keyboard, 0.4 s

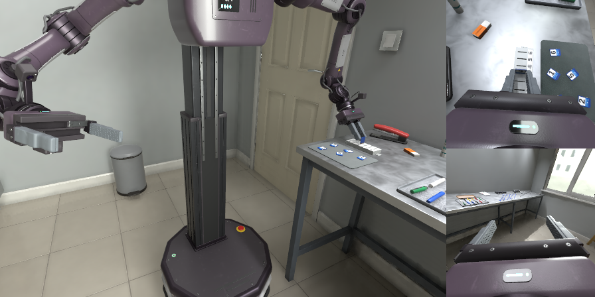R -220 152 379, 91 7 -42, -39 -24 -89, 110. L 578 372 982, 31 72 -62, -89 0 -45, 23. Base. Camera 417, 0 40 92, 100 -1 0

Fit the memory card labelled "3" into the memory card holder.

L> f2 x23
